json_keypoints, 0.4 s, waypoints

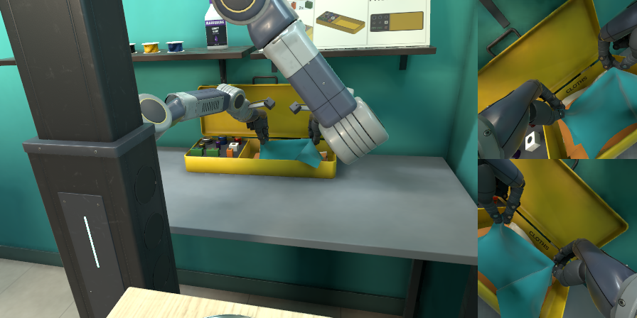R 503 -306 85, 21 8 -97, 94 26 23, 0, tips 15 45 122, 23 56 125, 6 52 123, -10 43 56, -22 42 51. L 497 -141 91, 21 -14 -97, -96 12 -23, 0, tips 14 -38 126, 23 -50 126, 8 -51 126, -10 -43 56, -22 -42 51. Base. Camera -551 -370 480, 88 27 -39, 26 -96 -6
{"right": {"points": [477.1, -316.4, 202.3, 493.5, -309.1, 83.2, 512.2, -303.9, 87.8], "thumb": [14.9, 44.8, 121.7], "index": [23.1, 56.2, 124.9], "middle": [5.7, 51.9, 123.2], "ring": [-10.5, 42.9, 56.2], "little": [-21.8, 42.1, 50.7]}, "left": {"points": [471.3, -124.4, 206.6, 487.4, -140.0, 88.3, 506.7, -142.5, 92.9], "thumb": [14.5, -37.9, 125.8], "index": [23.1, -50.1, 125.7], "middle": [7.6, -51.1, 126.5], "ring": [-10.1, -43.0, 55.9], "little": [-21.9, -41.9, 50.8]}, "base": [0.0, 0.0, 0.000]}

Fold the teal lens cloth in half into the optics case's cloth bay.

{"right": {"points": [496.1, -309.5, 185.9, 512.9, -302.2, 66.9, 531.7, -297.0, 71.6], "thumb": [16.5, 53.8, 118.0], "index": [21.8, 49.8, 122.4], "middle": [5.3, 50.0, 121.9], "ring": [-9.8, 42.3, 56.5], "little": [-21.3, 42.1, 50.6]}, "left": {"points": [490.6, -117.0, 189.3, 507.2, -132.7, 71.0, 526.5, -135.2, 75.8], "thumb": [16.7, -60.3, 117.6], "index": [21.1, -40.0, 122.0], "middle": [5.6, -40.8, 121.0], "ring": [-10.2, -43.2, 55.8], "little": [-21.2, -41.0, 51.5]}, "base": [0.1, 0.1, 0.000]}
